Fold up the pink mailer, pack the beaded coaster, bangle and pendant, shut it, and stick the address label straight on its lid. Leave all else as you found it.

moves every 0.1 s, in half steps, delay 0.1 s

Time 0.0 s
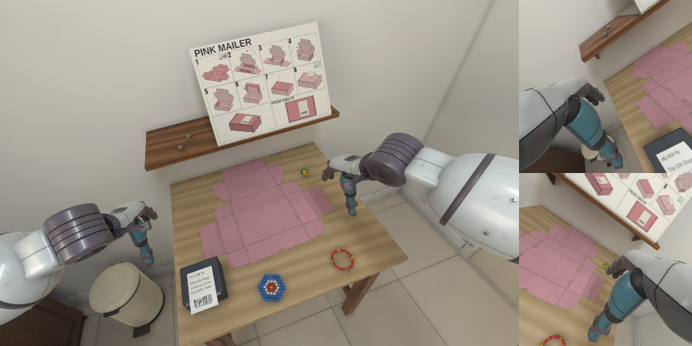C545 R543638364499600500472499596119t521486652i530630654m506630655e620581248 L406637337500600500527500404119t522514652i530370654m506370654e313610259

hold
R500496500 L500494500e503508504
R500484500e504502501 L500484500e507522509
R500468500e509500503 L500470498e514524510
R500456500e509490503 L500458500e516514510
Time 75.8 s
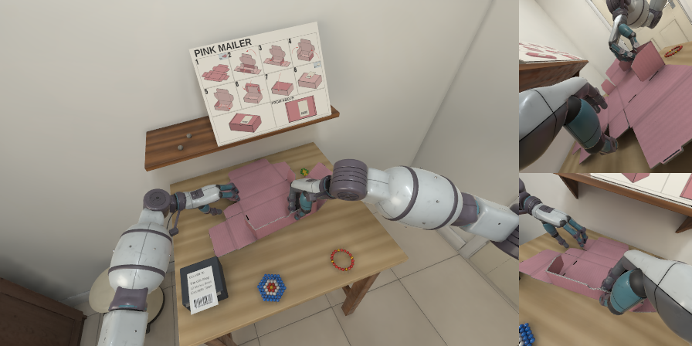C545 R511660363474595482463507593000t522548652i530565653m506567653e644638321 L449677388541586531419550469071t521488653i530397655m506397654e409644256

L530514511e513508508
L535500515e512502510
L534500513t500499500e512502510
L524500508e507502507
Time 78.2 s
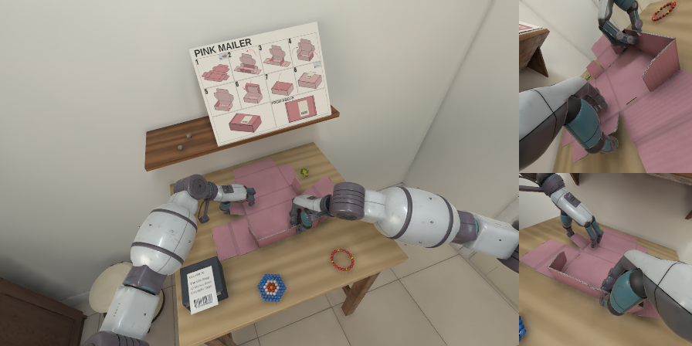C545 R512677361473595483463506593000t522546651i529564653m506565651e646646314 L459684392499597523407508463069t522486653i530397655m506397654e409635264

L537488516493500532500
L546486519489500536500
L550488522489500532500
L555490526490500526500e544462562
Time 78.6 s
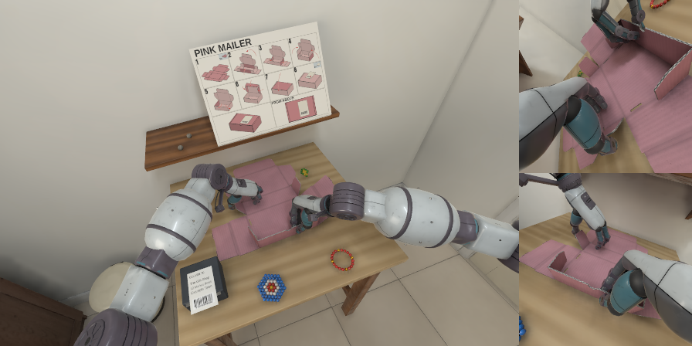C545 R512677361473595483463506593000t522546651i529564653m506565651e646646314 L466682394478596518408485463071t521488653i530397655m506397654e413629272

L555498526
L550504524500500498500
L541512518505500483500
L533514515512500472500
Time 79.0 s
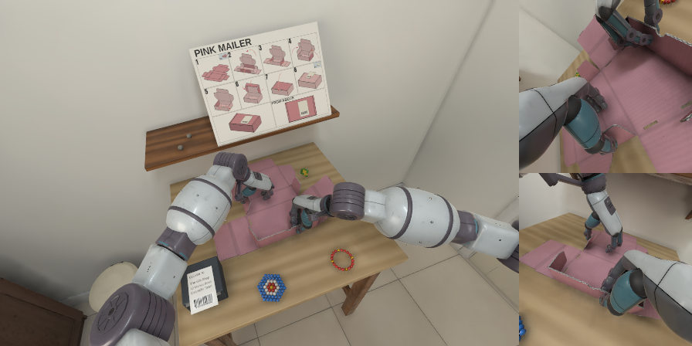C545 R512677361473595483463506593000t522546651i529564653m506565651e646646315 L476681399473595515409479464071t521488653i530397655m506397654e421625282

L518514511512500474500
hold
L503504504t501498501
hold
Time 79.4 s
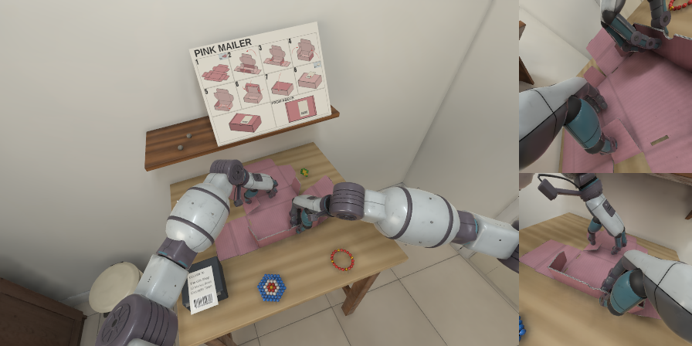C545 R512677361473595483463506593000t522546651i529564653m506565651e646646315 L480683400486597521407494463071t521488653i530397655m506397654e421631279

hold
hold
hold
L489482496502504488500
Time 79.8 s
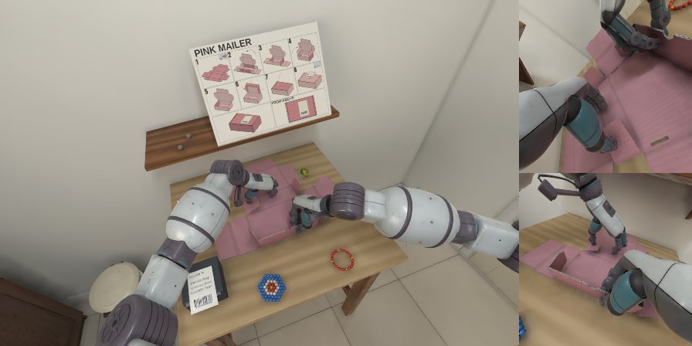C545 R512677361473595483463506593000t522546651i529564653m506565651e646646315 L481683400486597521407494463070t521487654i530397655m506397654e421631279

L478458487506508477500t501499499
L462440480507508470500
L455434471503508467500t500500499e459502458
L448428464498506464500t500501500e459500456
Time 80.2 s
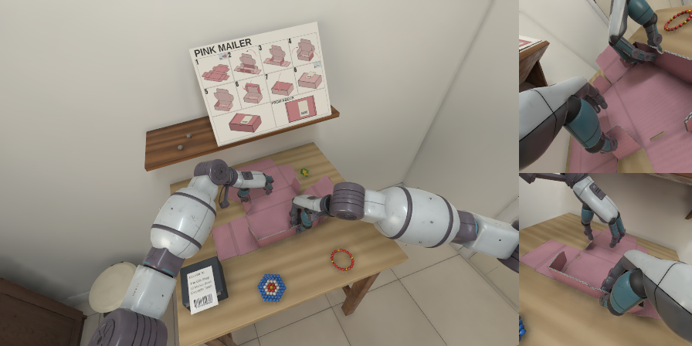C545 R512677361473595483463506593000t522546651i529564653m506565651e646646315 L476673397502597525406511467069t522486653i530397655m506397654e416633273

L443428458496504460500e460506452
L440452439494504462500e458518440
L437480423495506468500e456528426
L438496413496506472500e459532417
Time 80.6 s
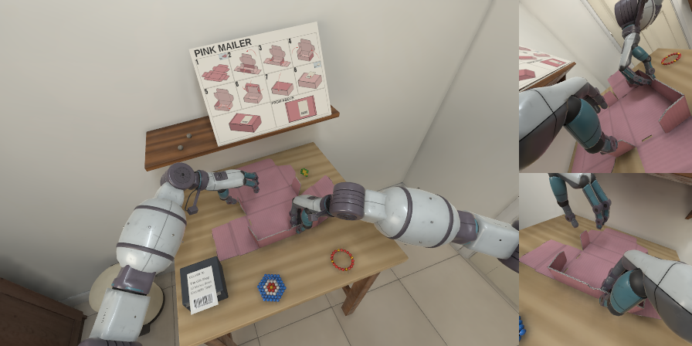C545 R512677361473595483463506593000t522546651i529564653m506565651e646646314 L466660385528593523411534470070t522487653i530397655m506397654e407634262

L439500410496506472500e462530415
L439500410493506471500e467524416
R502520500 L441506410494506473500e469522418
R500508500e499494504 L450528413495506483500
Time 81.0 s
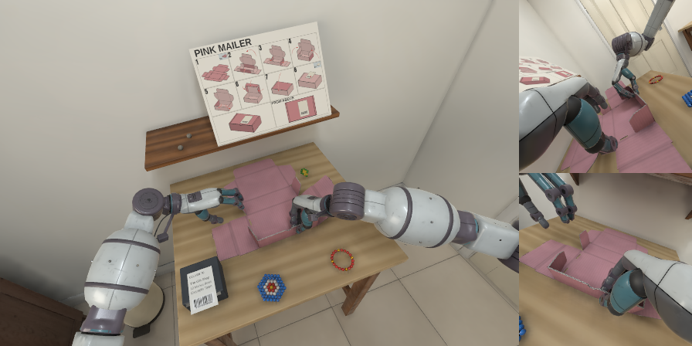C545 R512677361473595483463506593000t522546651i529564653m506565651e646646314 L454659365547586520418550472070t522487653i530397655m506397654e399640244

R500494502 L459550417
R499478504 L469562432
R499458504 L475566445
R498450502 L488568465
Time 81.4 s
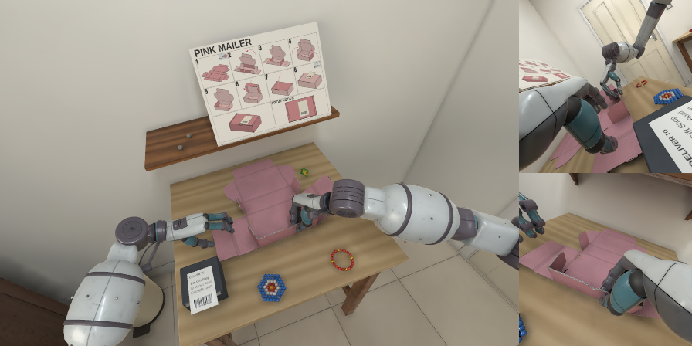C545 R512674362473595482463507593000t521547651i529564653m506566652e646644316 L446669350551584518420554473070t522487653i530397655m506397654e394644227

R498454502 L500566486
R500472502 L517546503e511516502
L528518510500500500500e505506507
L532502511
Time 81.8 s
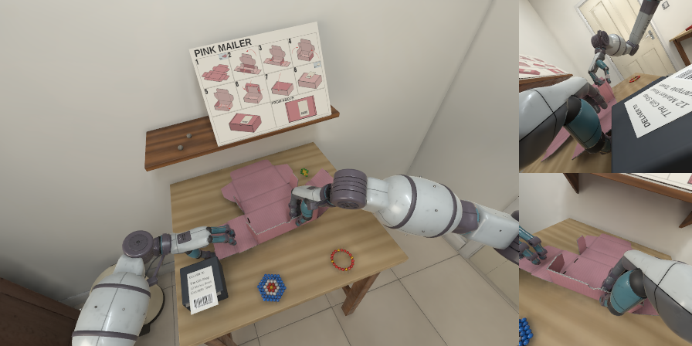C545 R511667362474595482463507593000t521547651i529564653m506566652e645641318 L448680347552584518421555473070t522487653i530397655m506397654e396649223

R500500500 L530498509
L519500505
Lt500499500
Lt500498500
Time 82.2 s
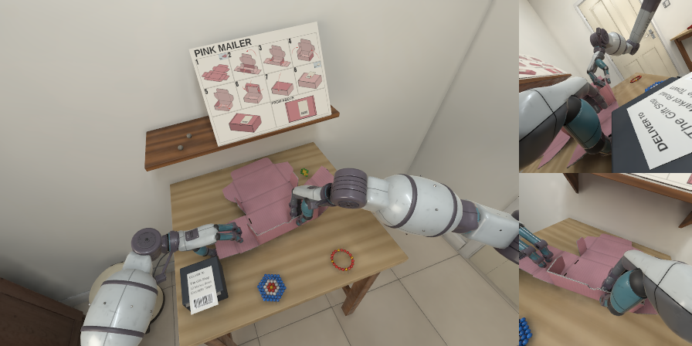C545 R512666362474595482463507593000t521547651i529564653m506566652e645641318 L452680349551584518421554473072t521489653i530397655m506397654e397650225

Lt500497500
R498504498
R498518498
R499534496 Lt500496501
R499544494e506512489
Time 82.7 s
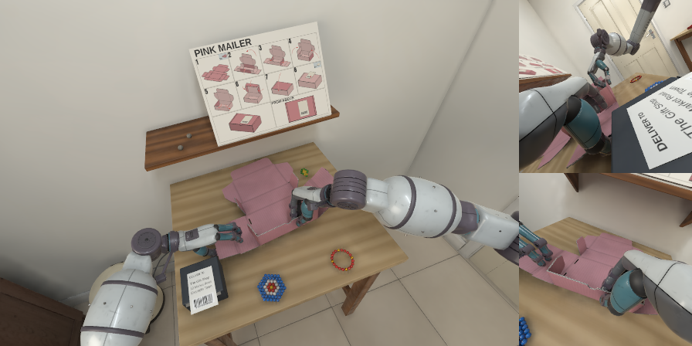C545 R512669362474595482463507593000t521547651i529564653m506566652e645642318 L452680349551584518421554473072t521489653i530397655m506397654e397650225

R499544496 L504498501
R499544496 L507488503t500496500
R499542496 L511474504t500496500
R500526498t505523491m500495498 L517456507t500496500
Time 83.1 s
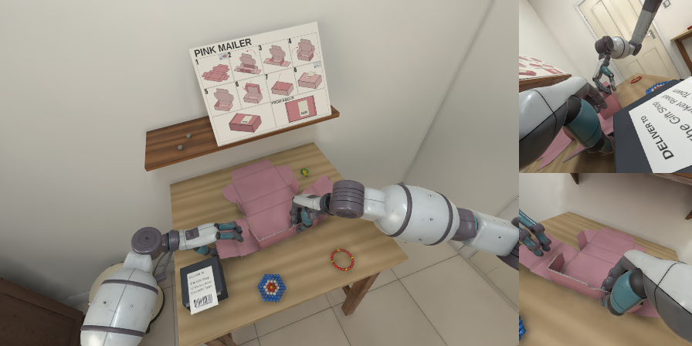C545 R512677362474595482463507593000t521547651i529564653m506566652e646644315 L453678349551584518421554473070t521487654i530397655m506397654e397650225

R500522498 L523444515
Rt503524491 L530442524e496482527
L537446531e501482534
L544456536t500499499e508488539
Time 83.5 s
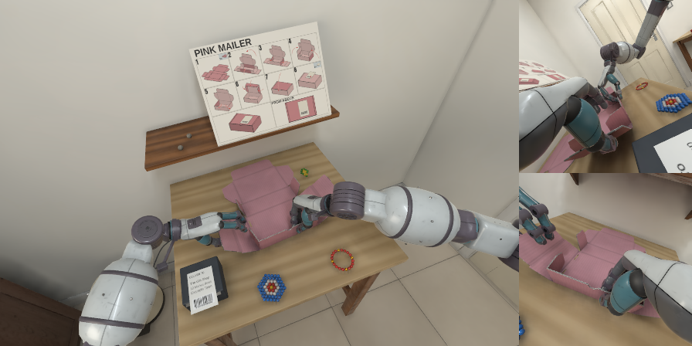C545 R512677361473595483463506593000t522547651i529564653m506565652e647645315 L458666352551584518420554473069t522486654i530397655m506397654e396647229

L549464539
L553474540
L557482540t499499500
L562496537t499500500
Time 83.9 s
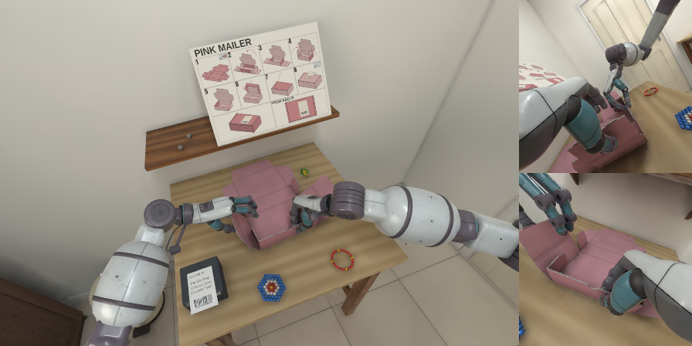C545 R512677362473595483463506593000t521547651i529564653m506565652e647645315 L469659360551584517420554473069t522486653i530397655m506397654e399645238

L558506531e521506533
L527504518
L490496502
L458492488
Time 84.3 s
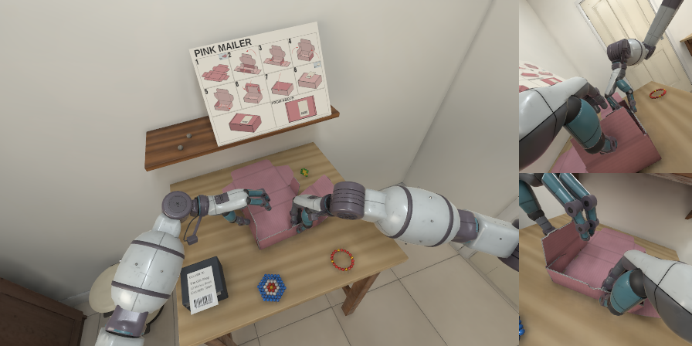C545 R512677362473595483463506593000t522547651i529564653m506565652e646645315 L478658364551584517420554473070t521487653i530397655m506397654e403646245

L438492481
L430498481t500500501
L432502480
L434502480e478484473
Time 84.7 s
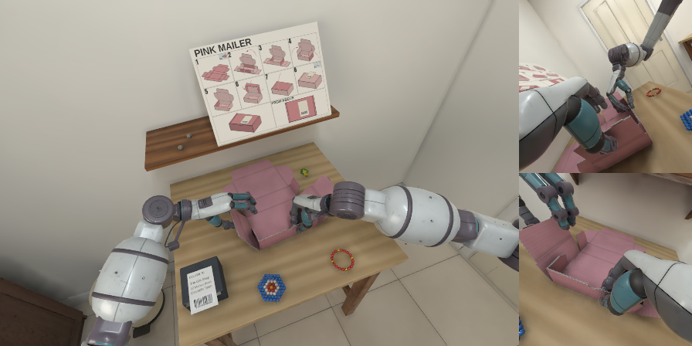C545 R512677362473595483463506593000t521547651i529564653m506565652e647645315 L465657360552584518421555473070t521487653i530397655m506397654e399645240

L439492483
L447470486
L462456488
L477466496t500500499
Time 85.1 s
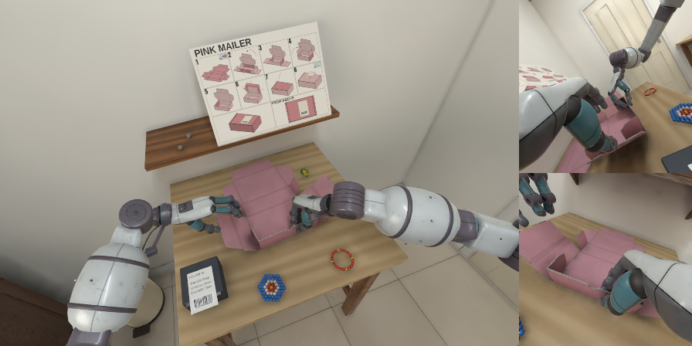C545 R512677362473595483463506593000t521547651i529564653m506565652e647645315 L453653356552584518421555473070t521487654i530397655m506397654e395641235

hold
L499502504
Lt500501500
hold
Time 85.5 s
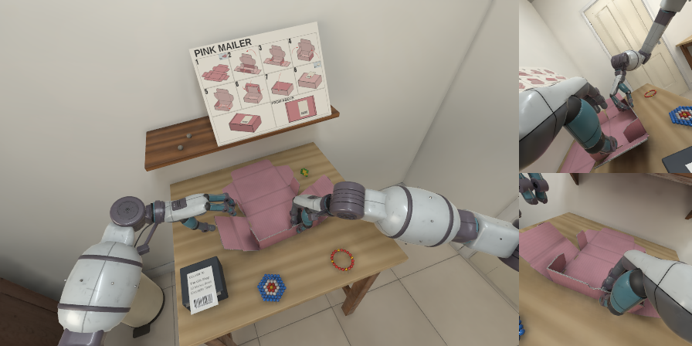C545 R512677362473595483463506593000t521547651i529564653m506565652e647645315 L452650355552584518421555473070t521487653i530397655m506397654e394639234

hold
R498502502500500500500
hold
hold
hold
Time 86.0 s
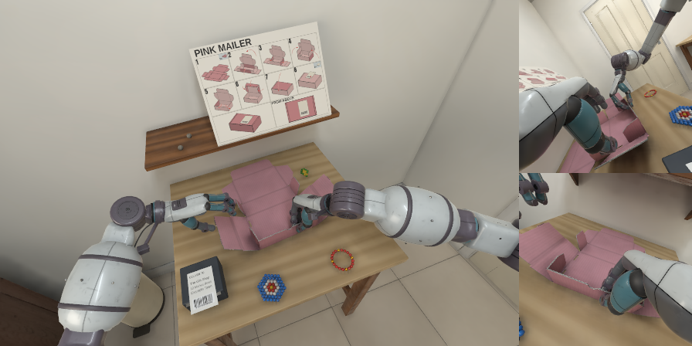C545 R512677362473595483463506593000t521547652i529564653m506566652e646645315 L451650356552584518421555473071t521488653i530397655m506397654e394639234

hold
R500500500
hold
hold
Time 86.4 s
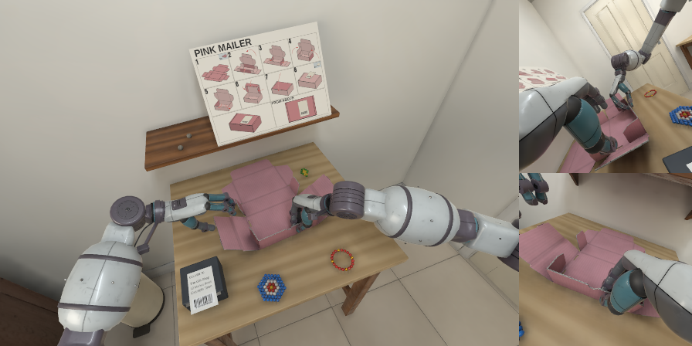C545 R512677362473595483463506593000t521547652i529564653m506566652e646645315 L452650356552584518421555473071t521488653i530397655m506397654e394639234

hold
Rt503519493i500488495m501496498 L514506538501494520500t500498500i500501500m500501500
Rt501507498i500495498m500498499 L528512577502490538500t500495500i500505500m500505500
Rt500499500i500500499m499500500 L538514597501488546500
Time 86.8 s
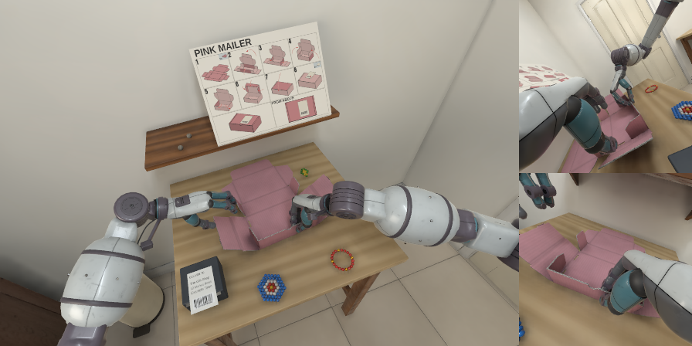C545 R511677362473595483463506593000t521547652i529565653m506566652e646645315 L453651361544588519417547471069t521487653i530397655m506397654e394638236

Ri499500500m499500500 L536516598502486548500t500494500i500505500m500506500
Rm500501500 L533514596502486548500i500505500m500505500e526448587
Ri500501500 L530520590501486546500t500495500i500506500m500506500
Rt500500499i501502500m501502500 L526548573494492537500t500493500i500505500m500505500
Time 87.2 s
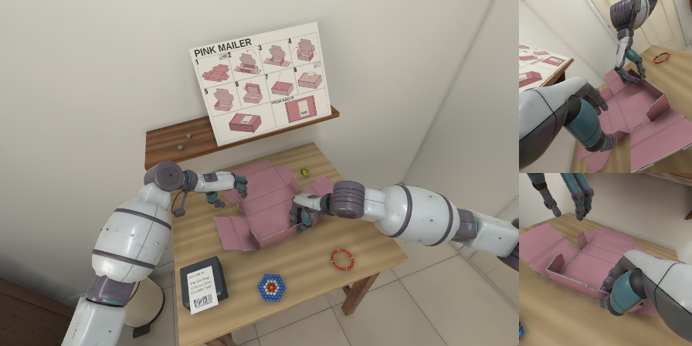C545 R512677362473595483463506593001t521544652i528565653m505567652e646645315 L459655381510597521408518464056t521481653i530404655m506404654e399629255

Rm500502500 L518574550484496525500t500491500i500506500m500505500
Rt500496500i500506500m500507500 L508578527486498512500t500491500i500506500m500505500
Rm500506501 L500564510t500497500i500506500m500505500
Rt500493501i500509501m500508501 L496554501t500497500i500506500m500505500
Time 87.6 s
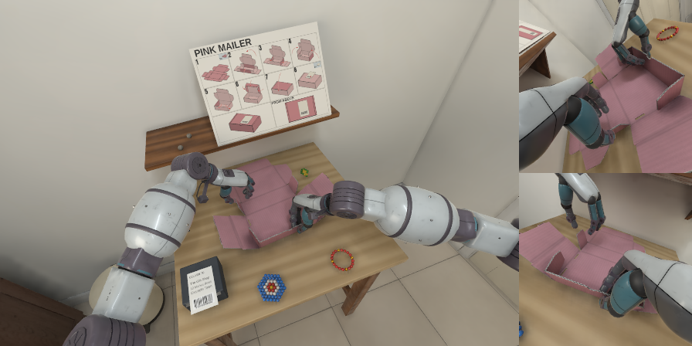C545 R512677362473595483463507593008t521542652i529570653m505572652e646645315 L461669390495599512408500461040t521471653i529411655m506411654e408626269

R499494496t501496501m500504501 L498548500502500502500t500497500i500506500m500505500
R505470491506500501500t501494501i501508501m500506501 L500532502m500505500
R510440484511502502500t500497501i501504501m500503501 Lt500501500i500502500m500501500
R511412482515502506500t500495501i500506501m500506501 Lt500495499i500504499m500502499
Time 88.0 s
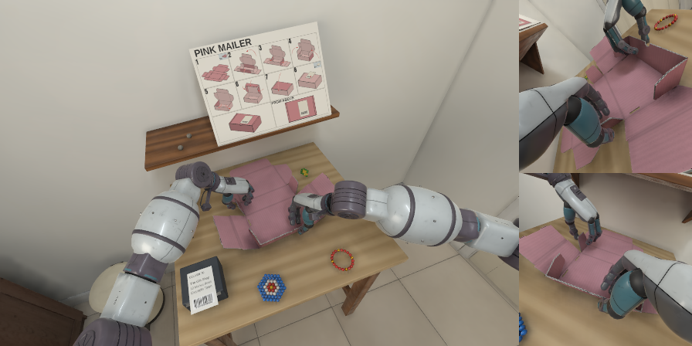C545 R512673361473595486463504593022t522536653i530579654m505579654e647644315 L461677390494599513408500461031t521469653i529418655m506417654e410630269

R508404487517500505500t500498500i500502500m500502500e516470510 Lt500499500i501500500m500501500
R489434518513500508500t500496500i500504500m500504500e496480515 Lt500498500i500501500m500501500
R464476554510500511500t500500499i500501500m500501500e474500516 Lt501494499i500503499m500502500
R448510581506500511500t500499500i500502500m500502500 Lt500499500i500499500m500500501
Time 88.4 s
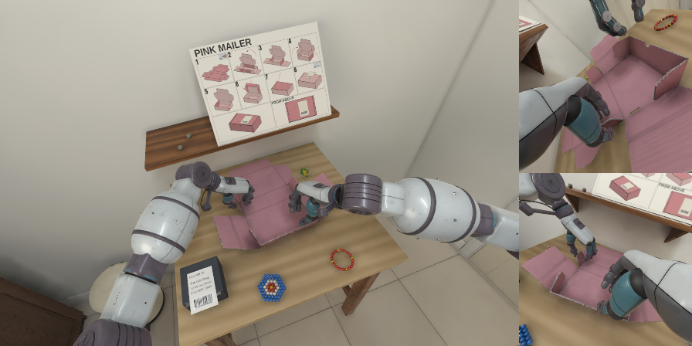C545 R512657362467594496464492593031t521532653i530583655m505583654e649640317 L461676390494599513408500461028t521467653i530419655m506418654e410630269

R445524586504500512500 Lm500499500
R449552563504498510500 Lm500499500
R459578535
R474588512e479538483
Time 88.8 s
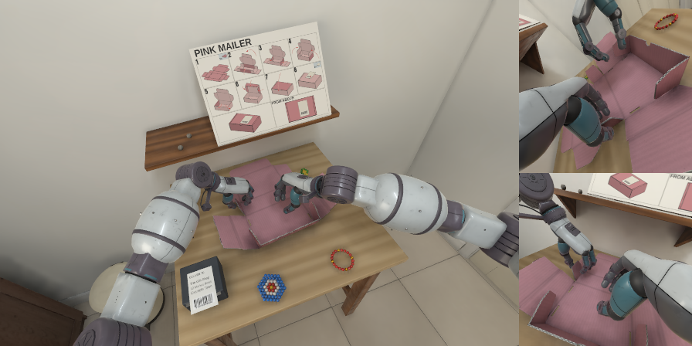C545 R500664377462592498464487592032t521532653i530584655m505584654e640644319 L461677390494599513408500461027t522466653i530418655m506418654e410630269

R486582504502502502500e491532479
R496578501e499530478
R498570498
R500544498
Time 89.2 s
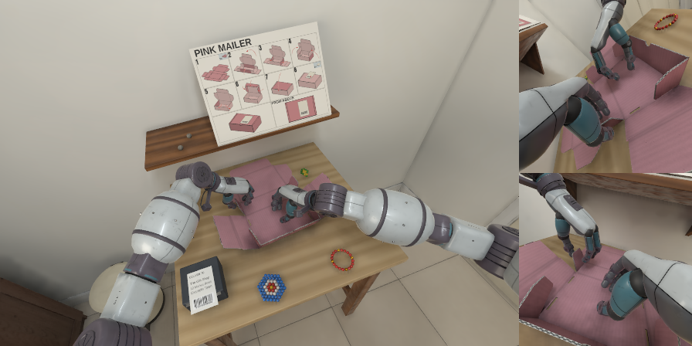C545 R498681378461592498464486592032t521531653i530584655m505584654e637651316 L461677390494599513408500461028t522466653i530418655m506418654e410630269

hold
R500510500
hold
R498512500
R500516500t498498500
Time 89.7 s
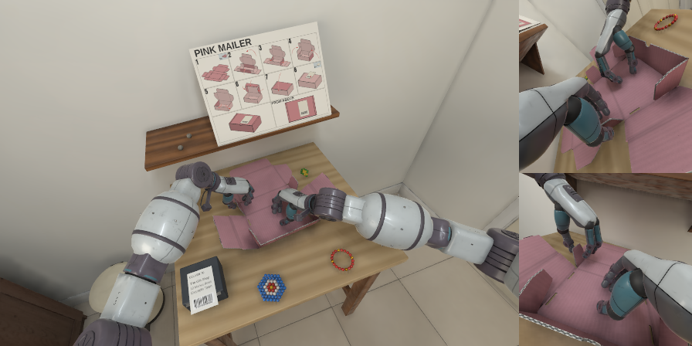C545 R498683378461592499465486593031t522533653i530584655m505584654e637653314 L461677390494599513408500461028t522466653i530418655m506418654e410630269

R500522500
R500528500t498497501
R498532500
R498536502t497496501
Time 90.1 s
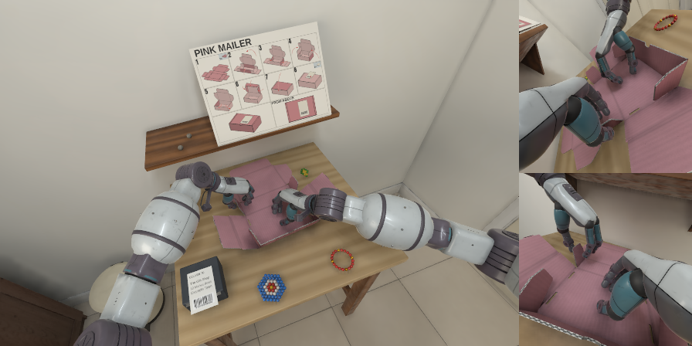C545 R498683378460592498464486592029t523534652i530584655m505584654e637653314 L461676390494599513408500461028t522466653i530418655m506418654e410630269

R498540502t497495501
R496542503t496494501
Rt496493502
Rt496494502m500501501
Rt498500500i500497499m500499500
Rt499504500i500495499m500498500
Rt499505499i500495499
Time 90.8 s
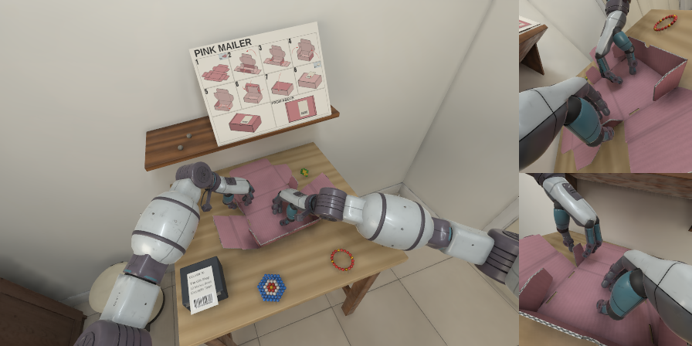C545 R498684378461592498464487592029t523534652i530584654m506584654e636653314 L461676390494599513408500461028t522466653i530418655m506418654e410631269

R496542503t499506499 Lt500499500i500502500m500502500
R496544503t498505500 Lt500495500i500505500m500505500
Rt498503500
Rt497500501i500501501 Li500505500m500505500
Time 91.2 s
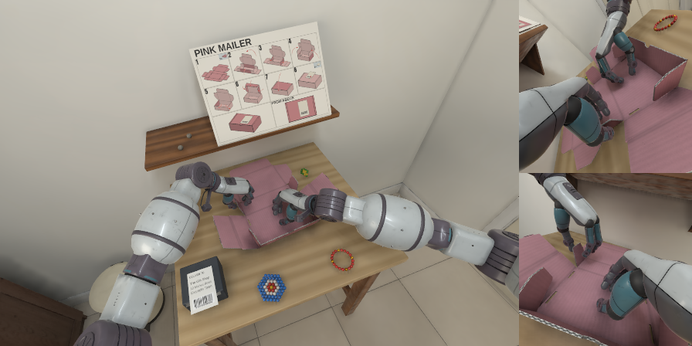C545 R498684378461592499464486592023t525538652i530579653m506584653e636654314 L461676390494599513408500461024t522465653i530420655m506420654e410630269

Rt497498501i500502501m500499501 Lt500497500i500505500m500505500
R496544503t497497501i500503501 Lt500497500i500505500m500505500
Rm500500501 Lt500496500i500505500m500505500
Rt496496501i500502500 Lt500496500i500505500m500505500
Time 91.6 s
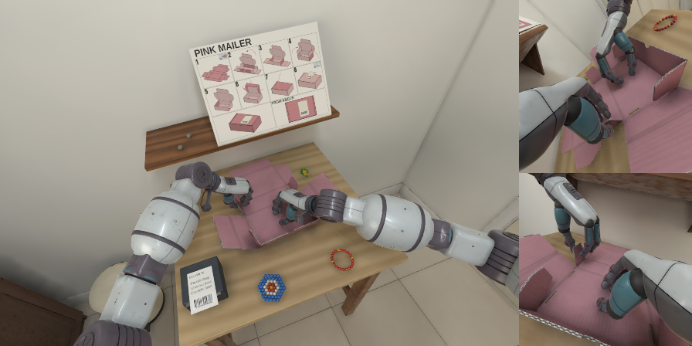C545 R498684378460592499464485592024t525538652i530581654m506584653e637654314 L461676390494599513408500461013t522460653i530426655m506426655e410630269

Lt500496500i500506500m500505500
Rt496495501i500501500 Lt500496500i500506500m500505500
Ri500501500 Lt499496500i500505500m500505500
Lt499498500i500502500
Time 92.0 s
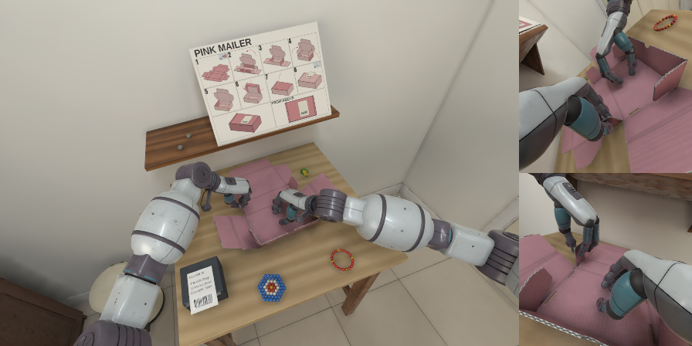C545 R498684378460592499464485592025t525538652i530582654m506583653e637654314 L461676390494599513408500461003t522456653i530433655m506432655e410630269

Rt497498501i500499500 Lt500494498i500505498m500501499
Rt497500501i500498500m500499501 Lt501487495i499508496m500502497
Rt497501501i500497500 Lt502482494i499511495m500504497
Lt502484494
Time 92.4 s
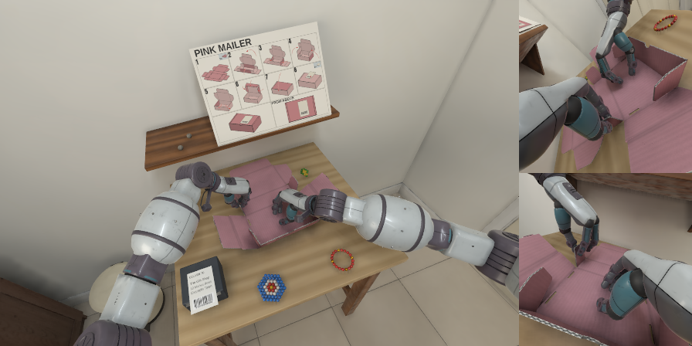C545 R498684378460592499464485592024t525538651i530582654m506583653e637654314 L461676390494599513408500461000t522453653i530434655m506433654e410630269

Rt496499501 Li500512496m501506498
Rt496498501i500501500m499499501
Rt496497501i500502500m499500501 Li500512495
Rt496496501
Ri500502500
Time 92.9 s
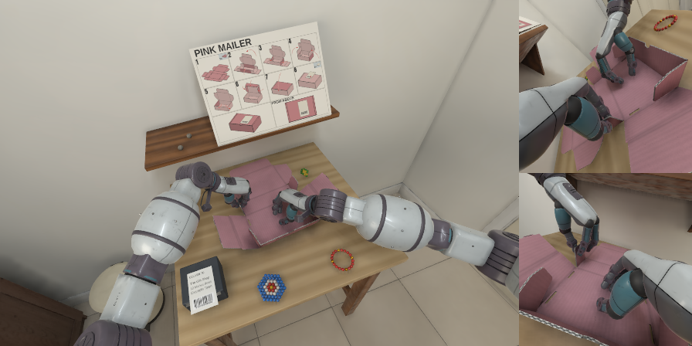C545 R498684378460592499464485592024t525538652i530581654m506584653e637654314 L461676390494599513408500461000t522454653i530435655m506434654e410631269

Rt496495501 L502502500502500502500e491494491
L510496488511500504500
R498544500 L517492477520500509500
Rt497498501i500499500 L517492469524502510500
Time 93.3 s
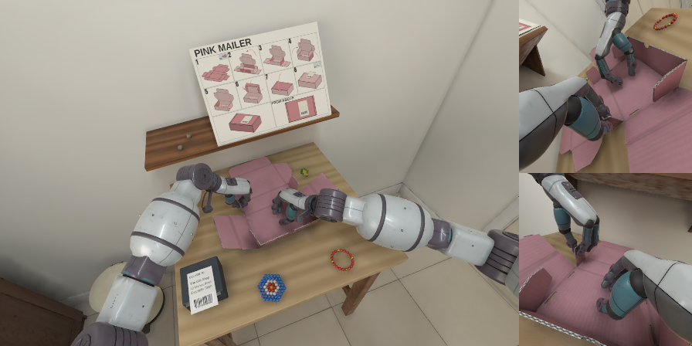C545 R498684378460592499464485592025t525537652i530583654m506583653e637654314 L462676389493598517408500461000t522453653i531435654m506434654e408630266

Rt497500501i500498500m500500501 L517494465526502510500
L516498463526500510500
L516502461526500510500
Rt497499501 L516508461524502510500
